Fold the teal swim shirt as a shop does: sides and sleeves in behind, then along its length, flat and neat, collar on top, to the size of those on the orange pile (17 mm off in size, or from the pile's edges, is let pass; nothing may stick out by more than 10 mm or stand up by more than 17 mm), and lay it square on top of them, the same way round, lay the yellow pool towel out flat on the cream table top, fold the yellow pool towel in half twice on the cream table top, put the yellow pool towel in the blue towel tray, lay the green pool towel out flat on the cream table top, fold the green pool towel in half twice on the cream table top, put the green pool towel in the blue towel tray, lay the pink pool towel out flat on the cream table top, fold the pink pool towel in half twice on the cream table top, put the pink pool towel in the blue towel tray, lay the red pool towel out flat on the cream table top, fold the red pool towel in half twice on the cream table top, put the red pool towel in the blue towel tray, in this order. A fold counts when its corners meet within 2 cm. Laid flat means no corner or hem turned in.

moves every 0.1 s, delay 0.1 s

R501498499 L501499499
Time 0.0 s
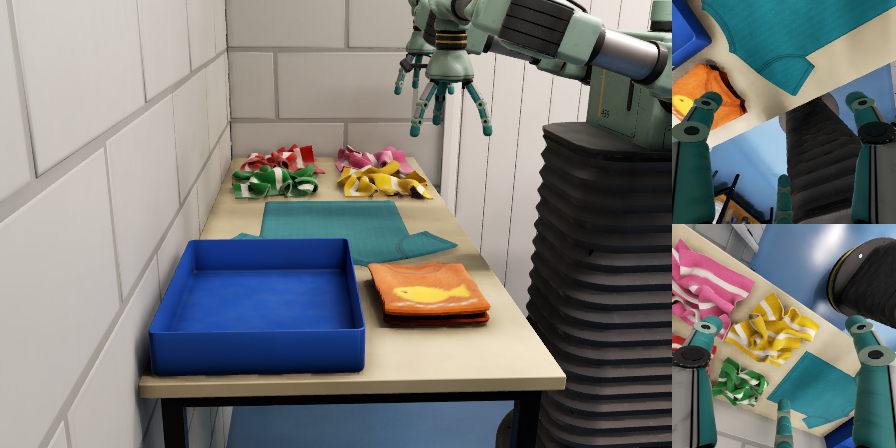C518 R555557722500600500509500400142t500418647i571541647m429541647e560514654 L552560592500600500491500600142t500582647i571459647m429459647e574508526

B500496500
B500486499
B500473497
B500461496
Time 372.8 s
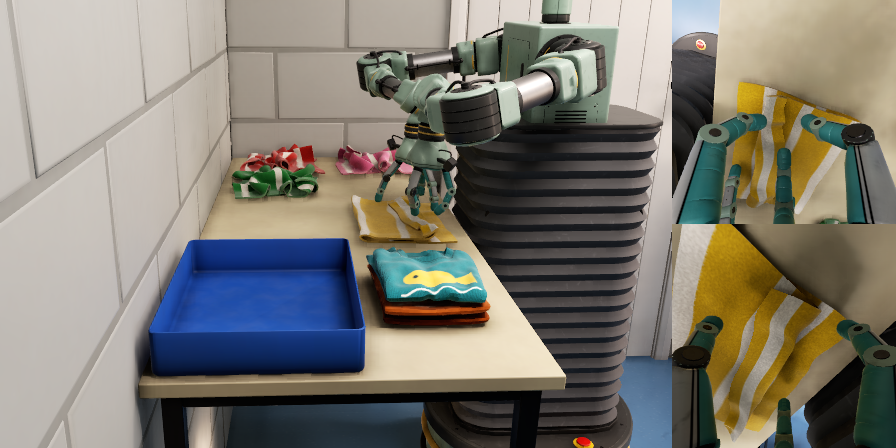C518 R544615657497600499600503508141t500419647i563536647m429541647e525546724 L545607610493600499436495423046t500531647i527485647m473484647e554545542

Rt500507501m513493504
Rt500508501m521487506
Rt500511502m522487505
Rt500509501m517490502
Rt500509501m511494500
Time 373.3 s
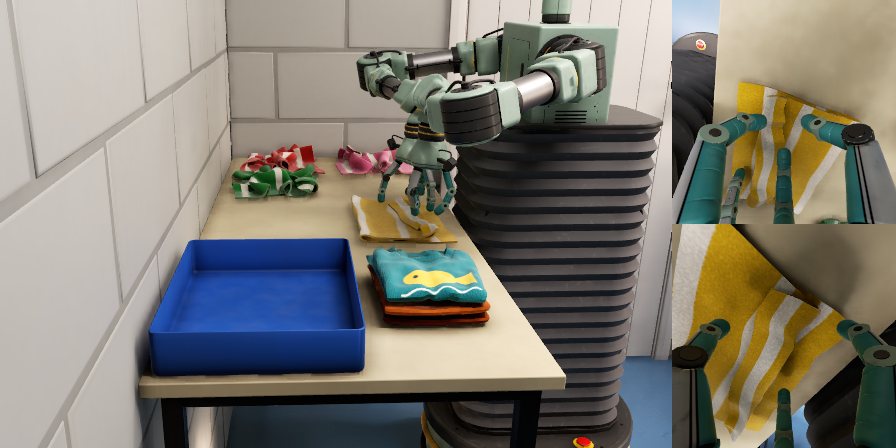C518 R544615657497600499600503508122t500427648i563536647m446531652e525546724 L545607610493600499436495423046t500531647i527485647m473484647e554545542

Rt500508500m509495499
Rt500508499m508496498
Rt500508499m507496498
Rt500509498m506496497
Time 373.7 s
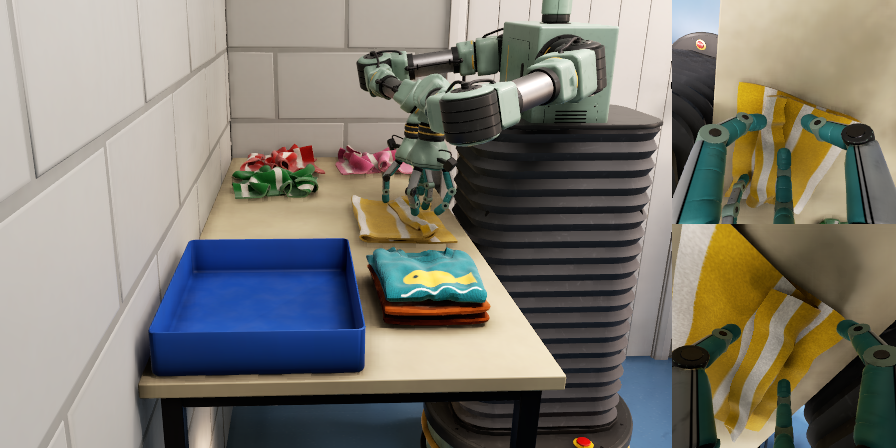C518 R544615657497600499600503508104t500439649i563536647m460523651e525546724 L545607610493600499436495423046t500531647i527485647m473484647e554545542

Rm506496497
Rm506497497
hold
Rm502499499
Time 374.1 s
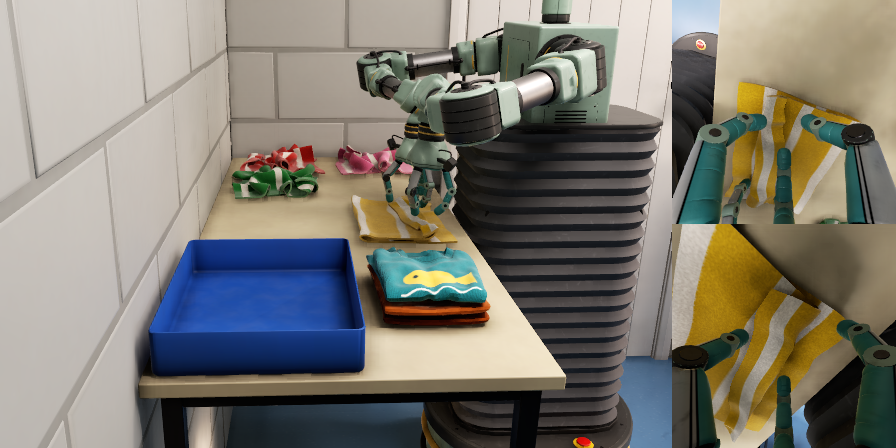C518 R544615657497600499600503508093t500448647i563536647m467519648e525546724 L545607610493600499436495423046t500531647i527485647m473484647e554545542

R501499501500501500500
R499499502500504500500
R497499504499508500500
R495499506499513500500
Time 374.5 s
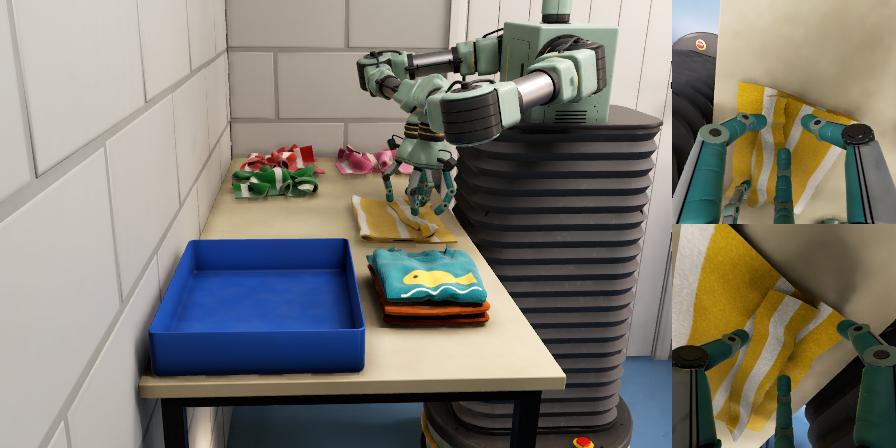C518 R543615658497600500600503506091t500448647i563536647m469518647e525546724 L545607610493600499436495423046t500531647i527485647m473484647e554545542

R494499508499517500500
R493499509499519500500
R493499509499520500500
R493499509499519500500
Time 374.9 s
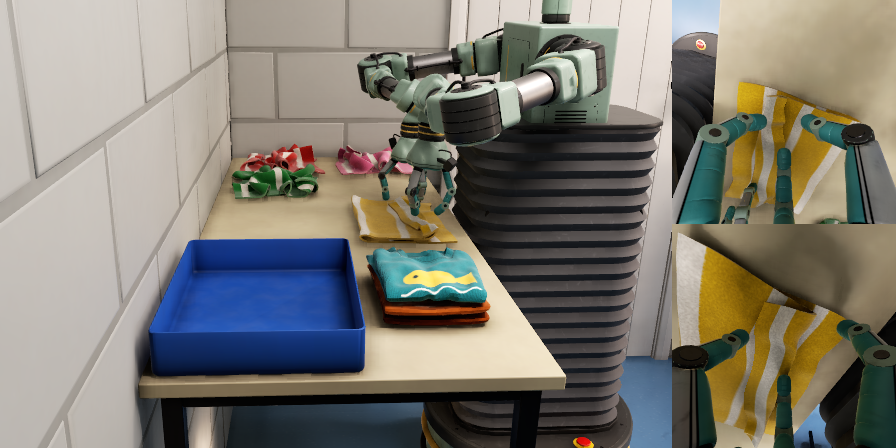C518 R541615660497600499599503488091t500448647i563536647m469518647e525548727 L545607610493600499436495423046t500531647i527485647m473484647e554545542

R493499508499518500500
R494499507500515500500
R496500505500511500500
R498501504500507500500
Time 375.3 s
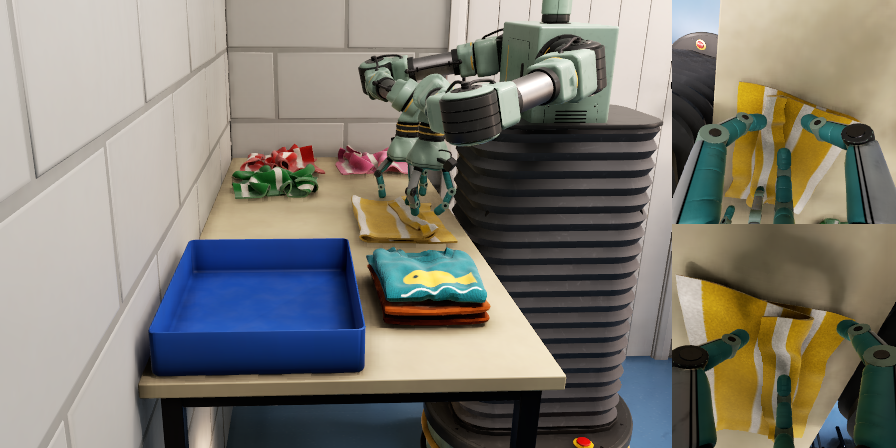C518 R539615662497600499595503470091t500448647i563536647m469518647e526550731 L545607610493600499436495423046t500531647i527485647m473484647e554545542

R500503502
R501506501
R501509501
R501510501
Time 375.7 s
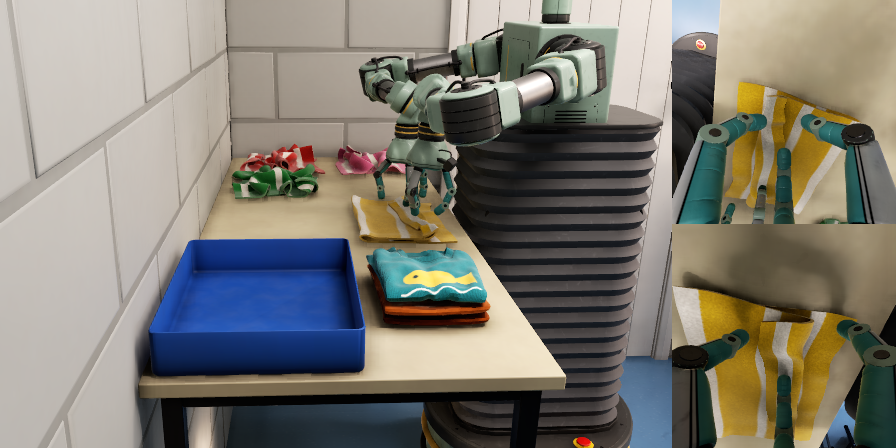C518 R538616663497600499594503466091t500448647i563536647m469518647e527551731 L545607610493600499436495423046t500531647i527485647m473484647e554545542

R501509501
hold
hold
hold
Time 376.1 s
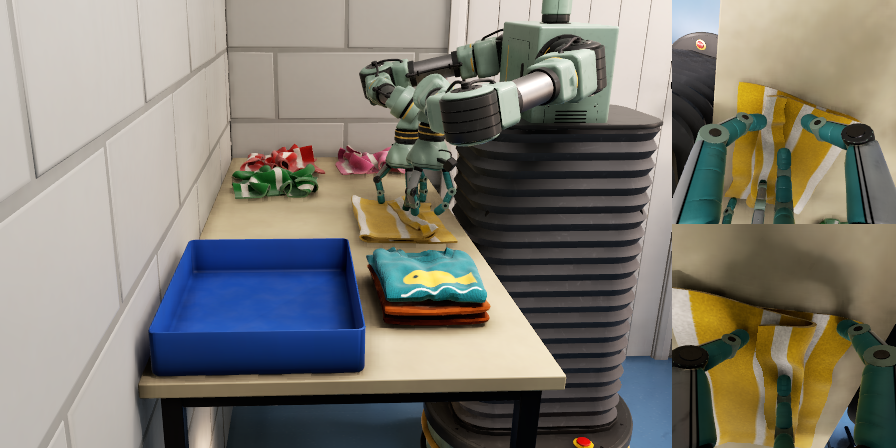C518 R538619663497600499594503466091t500448647i563536647m469518647e527553731 L545607610493600499436495423046t500531647i527485647m473484647e554545542

hold
R501497501
R501493501
R500490501
R501490500
R501492500
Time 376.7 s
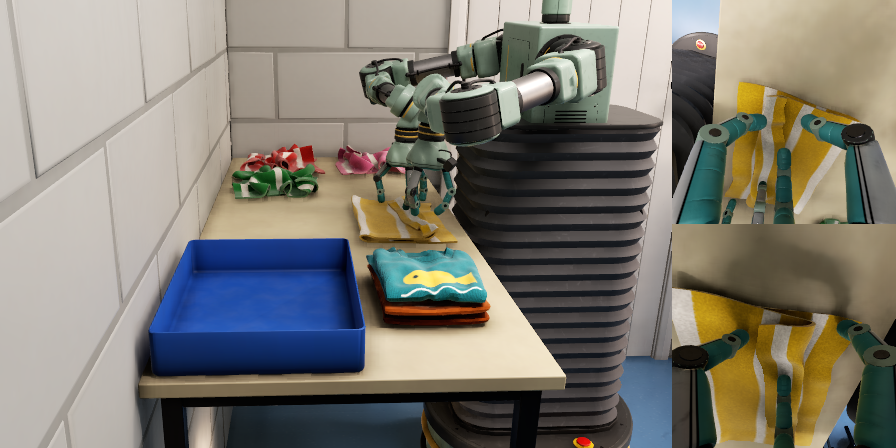C518 R538618663497600499594503466091t500448647i563536647m469518647e527552732 L545607610493600499436495423046t500531647i527485647m473484647e554545542

hold
hold
hold
hold
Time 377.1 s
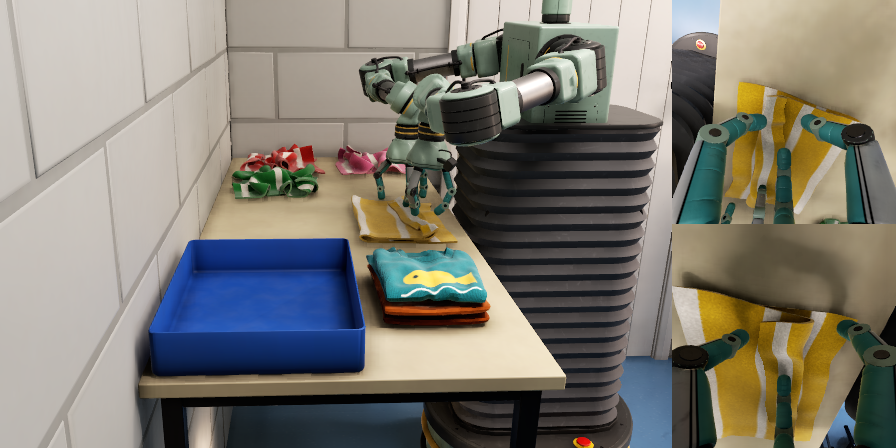C518 R538616663497600499594503466091t500448647i563536647m469518647e527551731 L545607610493600499436495423046t500531647i527485647m473484647e554545542

Rm509494502
Rm517490496
Rm520489492
Rm519489491
Rm518490489
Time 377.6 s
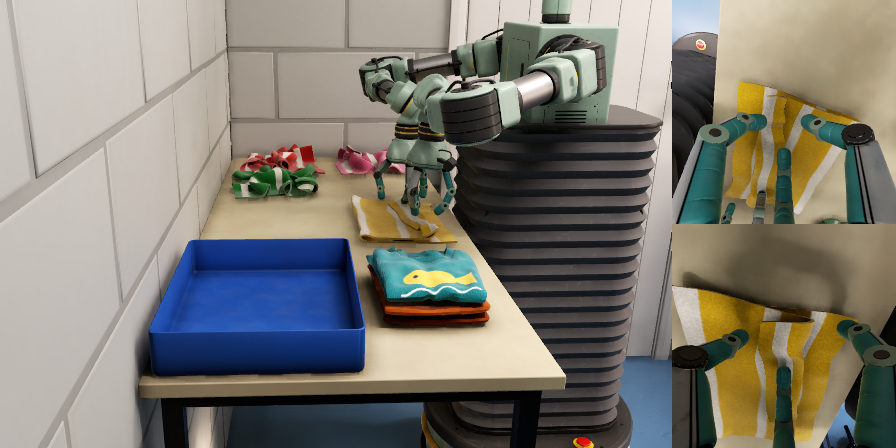C518 R538616662497600499594503466078t500448647i563536647m486508642e527551731 L545607610493600499436495423046t500531647i527485647m473484647e554545542

Rm517490487
Rm516491486
Rm514492485
Rm512493484
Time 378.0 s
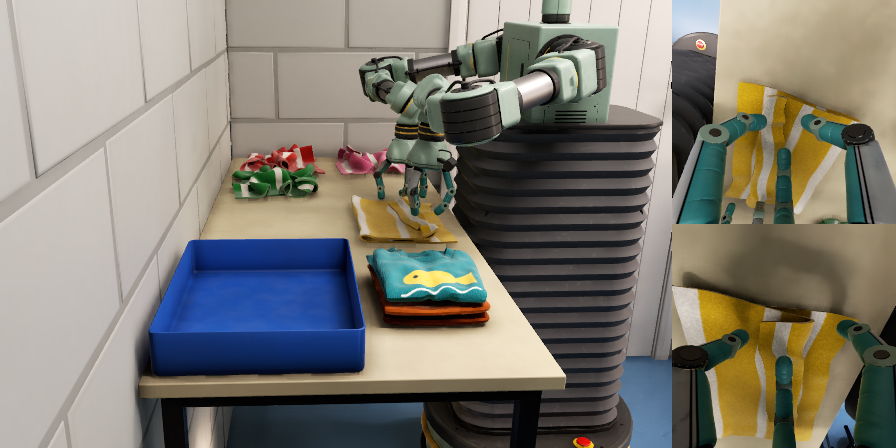C518 R538616662497600499594503466071t500448647i563536647m505497628e527551731 L545607610493600499436495423046t500531647i527485647m473484647e554545542

hold
hold
R501501501m502499497
R501503501
